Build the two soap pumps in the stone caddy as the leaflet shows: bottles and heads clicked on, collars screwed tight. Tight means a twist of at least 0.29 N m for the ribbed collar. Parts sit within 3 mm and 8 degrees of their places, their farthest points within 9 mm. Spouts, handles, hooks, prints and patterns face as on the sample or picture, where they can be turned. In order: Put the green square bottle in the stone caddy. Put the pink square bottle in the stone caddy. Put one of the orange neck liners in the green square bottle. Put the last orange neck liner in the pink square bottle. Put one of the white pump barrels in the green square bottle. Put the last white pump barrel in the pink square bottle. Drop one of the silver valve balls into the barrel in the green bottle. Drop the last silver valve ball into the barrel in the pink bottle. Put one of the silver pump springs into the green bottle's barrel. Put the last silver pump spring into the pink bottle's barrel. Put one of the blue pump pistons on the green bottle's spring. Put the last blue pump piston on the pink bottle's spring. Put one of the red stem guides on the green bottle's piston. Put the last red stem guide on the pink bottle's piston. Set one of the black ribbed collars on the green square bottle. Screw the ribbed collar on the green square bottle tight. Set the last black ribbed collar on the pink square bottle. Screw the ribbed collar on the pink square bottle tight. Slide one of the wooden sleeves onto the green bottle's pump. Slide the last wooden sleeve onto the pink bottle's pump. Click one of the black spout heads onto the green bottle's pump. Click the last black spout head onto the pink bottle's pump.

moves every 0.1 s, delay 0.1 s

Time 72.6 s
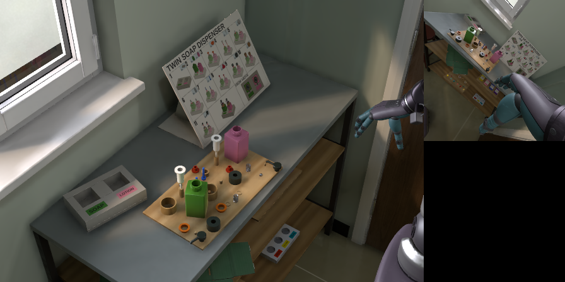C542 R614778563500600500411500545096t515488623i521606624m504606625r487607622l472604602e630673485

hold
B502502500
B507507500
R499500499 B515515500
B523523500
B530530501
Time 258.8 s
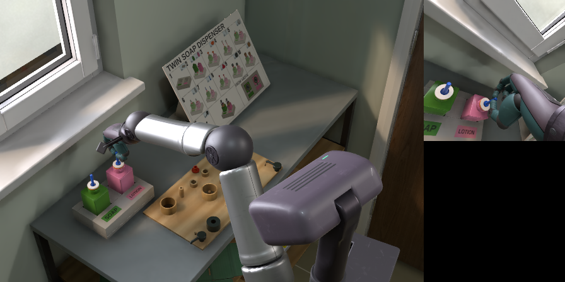C542 R433797568496599511436489576000t518535606i520552607m506545562r490543556l478542551e511714484

R501505499
R501506500
R501506500
R501506499
hold
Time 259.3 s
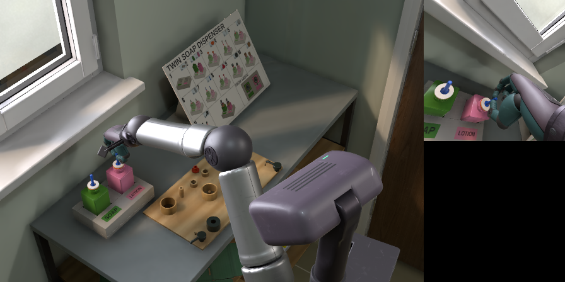C542 R433799568494599513436486576000t518534607i520552607m506545562r490543556l478542551e511714484

hold
hold
hold
hold
hold
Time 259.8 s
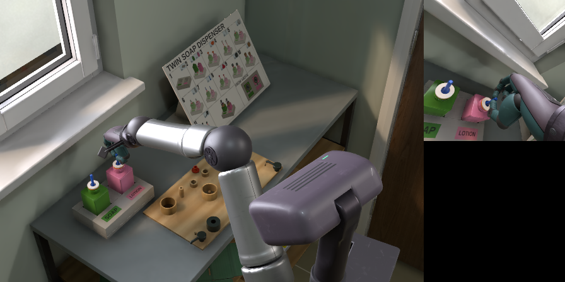C542 R433799568494599513436486576000t518534607i520552607m506545562r490543556l478542551e511714484

R501501500i500495498
R501500500t500502499i500498499
Rt500499500i500501500
R501499499t500497500i500503500
R501497499t500495500i500505500
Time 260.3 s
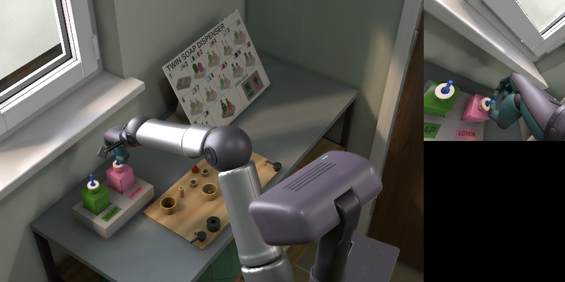C542 R433799568495599513436486576000t518534607i520553607m506545562r490543556l478542551e511714484

R501493499t500493500i499510500m500499504r500498502l500499501
R501486500t500497500i499509501m500499506r500498506l501498505
R501482500t500501500i499506501r500500505l500499504
R501482500m500500506r500500504l500499503
R501486499i499500500m500500506r500500502l501498503
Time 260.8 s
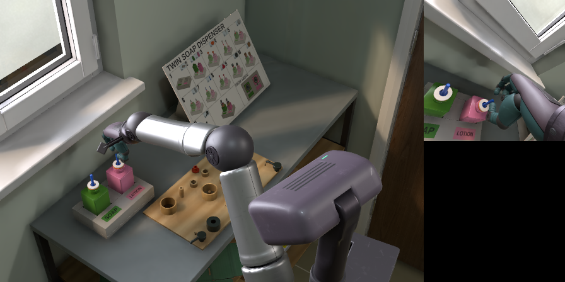C542 R433795568495599513436487576010t518529607i518564608m506544568r490541561l478540555e512713483

R501491499t499501500m500499505r500500502l501498503
Rr500500502
Rr500500502
Rr500500502l500501501
Rr500500502
Rl500501501
Rt500499501i500501502m500500501
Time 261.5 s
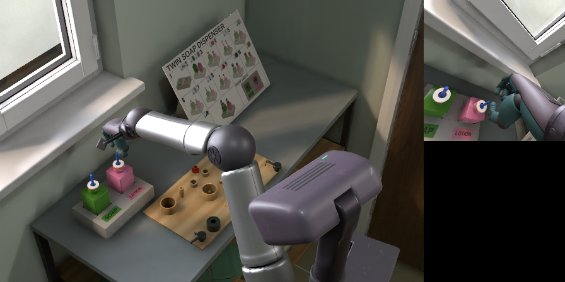C542 R434792568495599513436486576008t517531607i518564608m507543574r490541565l479539559e512712482

Rt501492509i499510511m499501512
Rt501477517i501524517m498512533
Rt499465515i504536513m499542547r500499500
Rt500466507i504529506m500556538
Rt497479500i505515501m502548519
Rt498490499i504506499m502528503
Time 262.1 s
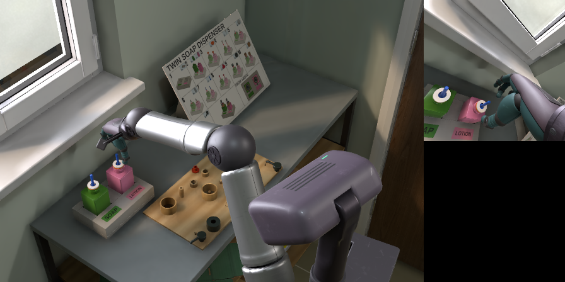C542 R433792568495599513436487576076t517497624i520599625m505578623r490540566l478539559e512712482

hold
Rm500505499
hold
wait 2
R506501502t500515502i500492500m500491500
R514504505500501500500t500517502i500490500m500488500
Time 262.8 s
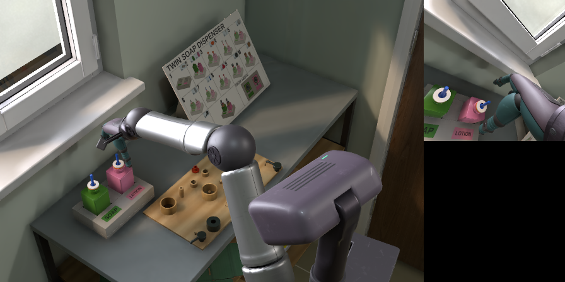C542 R433792568495599513436487576096t515488623i524602625m506606625r490540566l478539559e512712482

R528510510500505499500t500515501i500490500m500488500
R539515515499510499500t500511500i500491499m500488500
R548519518497517499500t499511500i500489500m500488500
R552521520496521499500t499513500i500489500m500488500e497501500
R553522521496524499500t500511500i500488500m500488500
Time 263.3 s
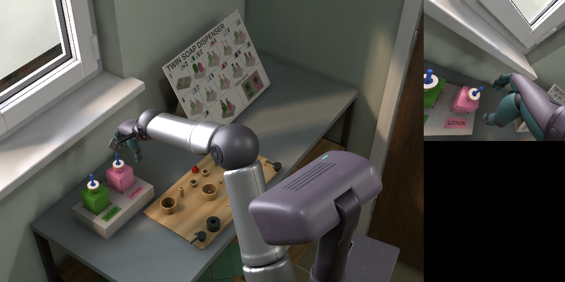C542 R445797573497599512444488582063t515509625i524587625m506588625r490540566l478539559e514712482

R554522522496524500500t500509500i500488500m500488500
R554522521496524500500t500509500i500488500m500488500
R555522521495524500500t500509500m500488500
R555521521495525500500t500504500i500494500m500495500
R553522521496524500500t500504500i500496500m500496500
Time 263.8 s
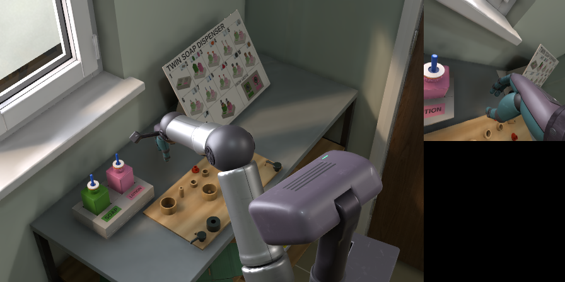C542 R468807582500600506475494597030t515524625i524569626m506569626r490540566l478539559e511713484

R547529518497522500500t501511497i499493498m500495498r500500499
R538534515497518501500t500502499i500499499m500499499r500500501
R525533509498512501500i500501500m500499500
R514526504t500496501m500501501r500500501
R506515500t500498501i500501501
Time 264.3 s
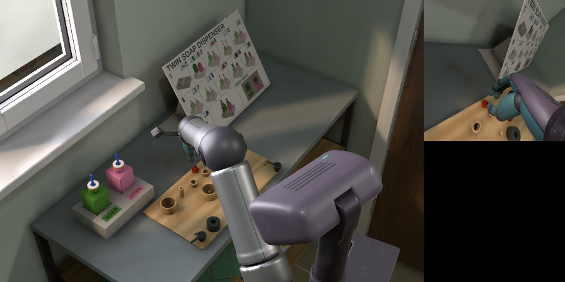C542 R486820589500600500505500600019t515530624i523564625m506565625r490540566l478539559e507720490

R501507499
hold
hold
hold
R500505499
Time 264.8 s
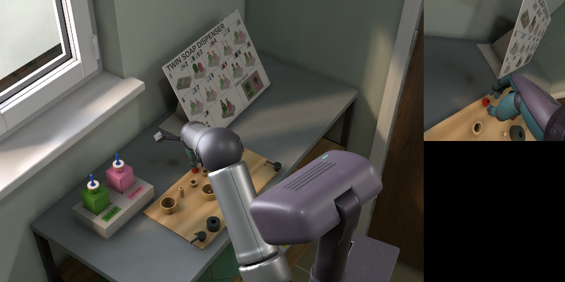C542 R487824590500600500507500600021t515528624i523565626m506565625r490540566l479539559e506722491

R500511499
R500514499
R500513499
R500510499
R501507499
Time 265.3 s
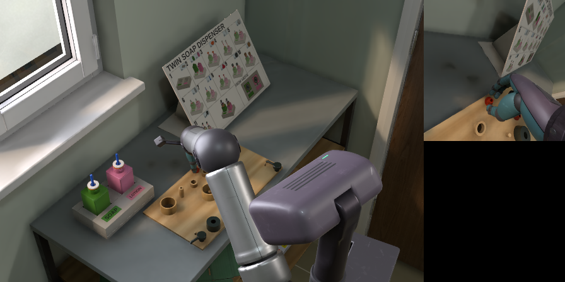C542 R487828590500600500507500600021t515528624i523565626m506565625r490540566l479539559e505724493

R501504499
hold
hold
hold
Rt500506500i500494500m500495500
hold
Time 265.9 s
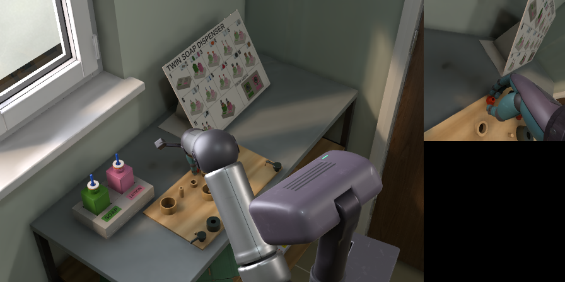C542 R487830590500600500507500600021t515529624i523565626m506565625r490540566l479539559e504725493

Ri500494500m500495500
Rt500505500i500494500m500495500
Rt500505500i500494500m500499500
Rt500500499i500494500
Rt500503499i500497499m500497499
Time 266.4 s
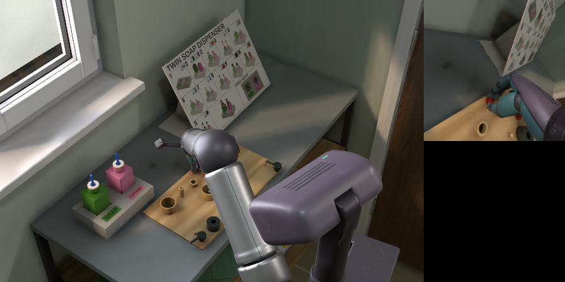C542 R487830590500600500507500600008t515535625i524556626m506560626r490540566l479539559e504725493

Rt501507498i499497498m500495498r500500499
Rt501511497i499497498m500494498r500500497l501500497
R500499499
Rm500497499r500500497
Ri499496499r500500497l500500498
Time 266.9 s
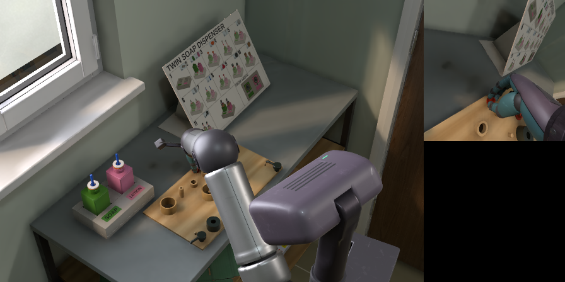C542 R487830590500600500507500600004t515537624i524555625m507557625r490540564l479539557e504725493

Rr500500497l500500498
hold
Rm499496498r500500497l501501498
Ri499496498l501501498
Rr500501497l500501498
R501496500t501509497m500496498l500501498
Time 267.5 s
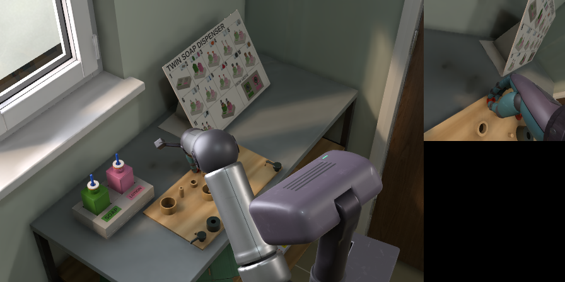C542 R487830590500600500507500600004t515537624i524554625m506557625r490540559l479540553e504725493

R501491499
R497481497r499501499l500501499
R491470493501498500500
R479463486501494500500
R467461478500489500500m500495498r500501499
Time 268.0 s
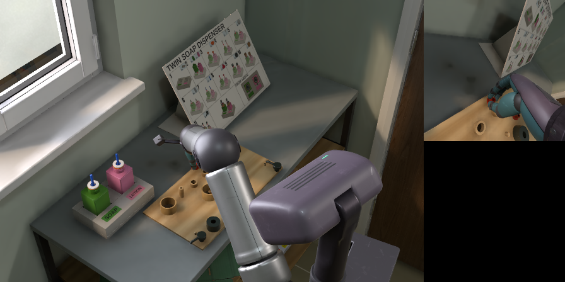C542 R486825589500600500506500600003t515538624i524554625m506557625r490541557l479542551e505722491

R458462471500485500500
R453463468500482500500i499495498r500502499
R451463467500481500500
R451463468499480500500t501509497
R452464468499480500500
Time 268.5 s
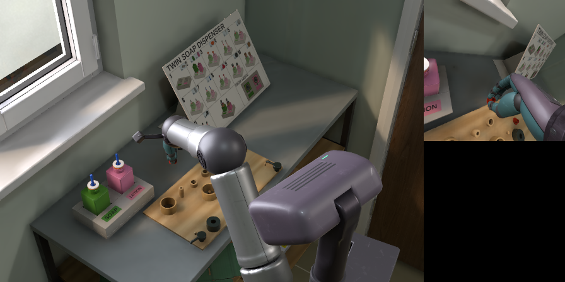C542 R469809578500600501485499599003t515537624i524554625m506557625r490543556l478542551e508713481

R452463468500480500500t501510497e513489489
R452463468500480500500
R451463468500480500500
R451464468500480500500
R451464468500480501500
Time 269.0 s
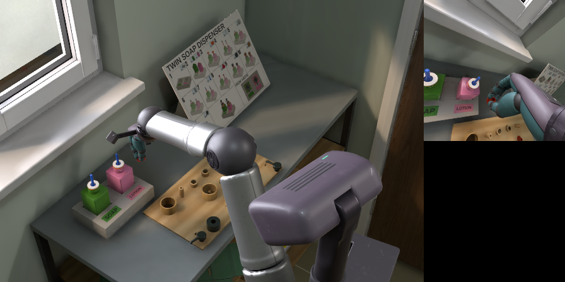C542 R448794565501600500457500590003t515538624i524554625m506557625r490543556l478542551e512708476

R452463467499480501500
R452463467499480501500
R454472469500483500500
R458488472500487500500
R469503479500492500500
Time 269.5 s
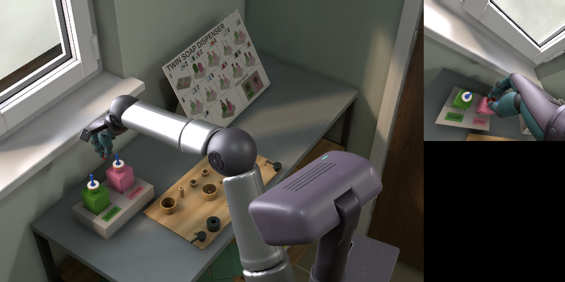C542 R427779551500600500433500574003t515538624i524554625m506557625r490543556l478542551e512708475

R482512488
R493513495
R499509498
hold
hold
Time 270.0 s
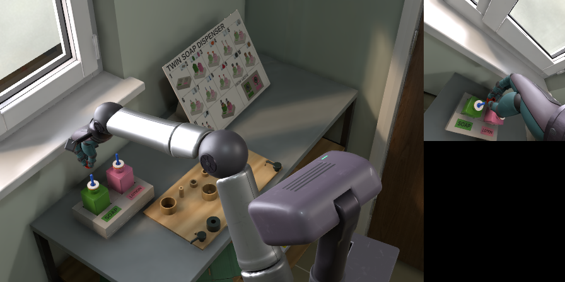C542 R419782546501600500428500569003t515538624i524554625m506557625r490543556l478542551e508710476

hold
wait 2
R501499500m500494497
R502499500
hold
hold
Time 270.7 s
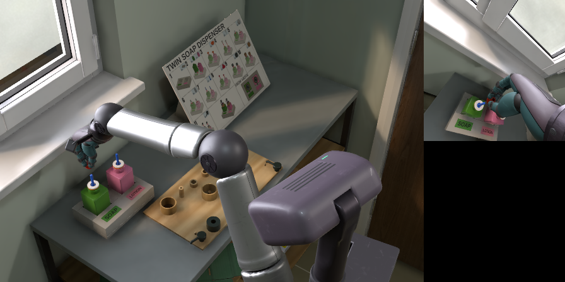C542 R419782546500600500428500569003t515538624i524554625m506557625r490543556l478542551e508710476

R501499500
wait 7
R500502498501500497500
R500505497502500495500
R500510497
R501513498
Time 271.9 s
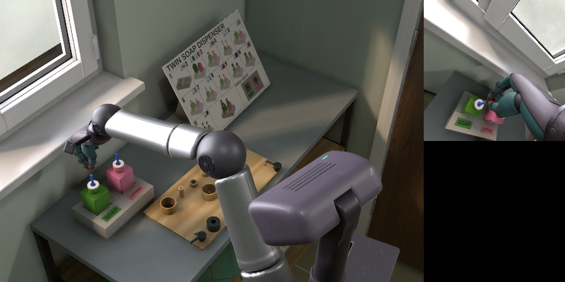C542 R419784546504600501428502569003t515538624i524554625m506557625r490543556l478542551e507710475

R501513499
R501511500
R501508500
R501506500
R501505500
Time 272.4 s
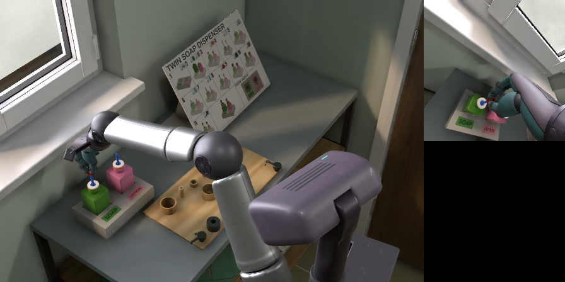C542 R419788546505600502428502569003t515538624i524554625m506557625r490543556l478542551e506711476

R501504499
R501504499
R501504499
hold
hold
hold
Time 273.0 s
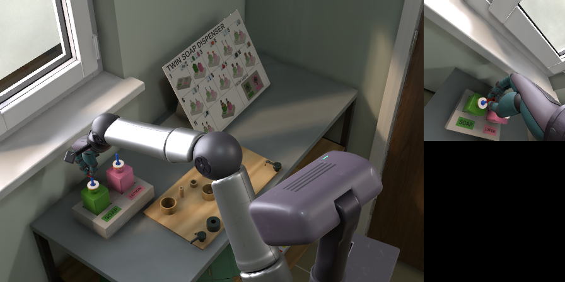C542 R419790546504600502428502569003t515537624i524554625m506557624r490543556l478542551e505711476

R501502500
R501500500
R501498499
hold
R501497499
hold
R501498500
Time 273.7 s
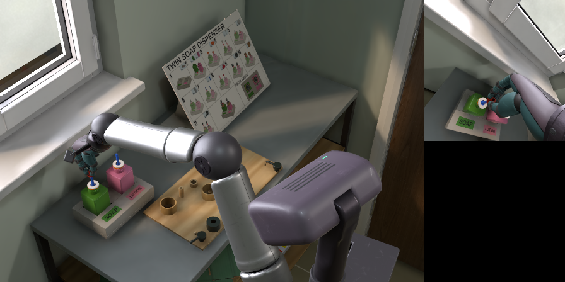C542 R419789546505600502428502569003t515537624i524554625m506557625r490543556l478542551e505711476

hold
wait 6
R501500499500500498500
R500500499500500496500
R500500499
R500500499
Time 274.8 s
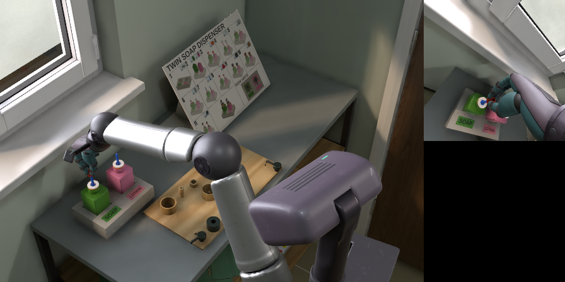C542 R419789546507600502428504569003t515537624i524554625m506557625r490543556l478542551e505711476

R501500499
R501501500
R501503500
R501504500
hold
R501504499
hold
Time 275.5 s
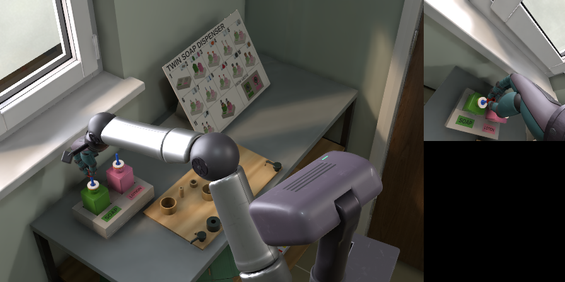C542 R419790546508600502428504569003t515537624i524554625m506557624r490543556l478542551e504711476

hold
R502502499
R502500499
R502499500
R501498500
hold
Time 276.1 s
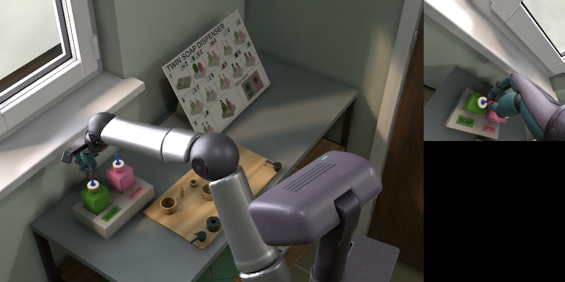C542 R419790546508600502428505569003t515537624i524554625m506557624r490543556l478542551e504711476

hold
hold
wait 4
R501499500499500502500
R502499500498500504500
hold
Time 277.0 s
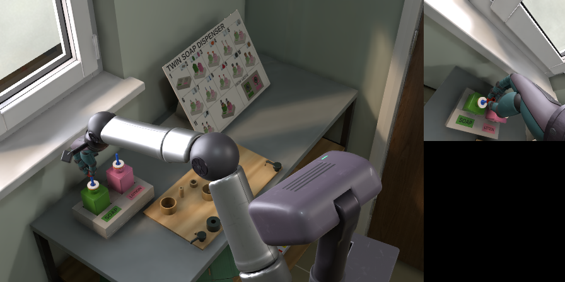C542 R419789546508600502428505569003t515537624i524554625m506557624r490543556l478542551e504711476

hold
R501501499
R501502499
R501503500
R501504500
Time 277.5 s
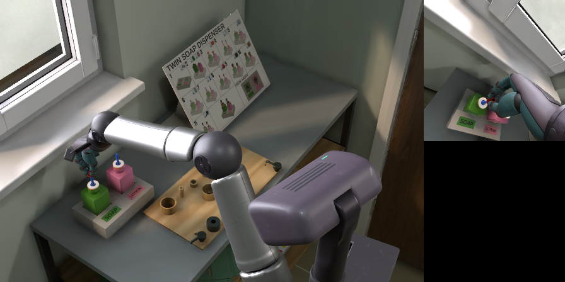C542 R419790546505600500428503569003t515537624i524554625m506557624r490543556l478542551e505711476

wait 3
R501502499
R501500499
R501498499
hold
R501498500
hold
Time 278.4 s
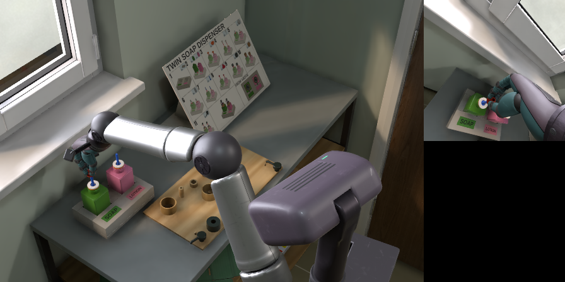C542 R419790546505600500428504569003t515537624i524554625m506557624r490543556l478542551e505711476

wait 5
R501499499
hold
hold
R502499499501500502500
R502499499503500503500
hold
hold
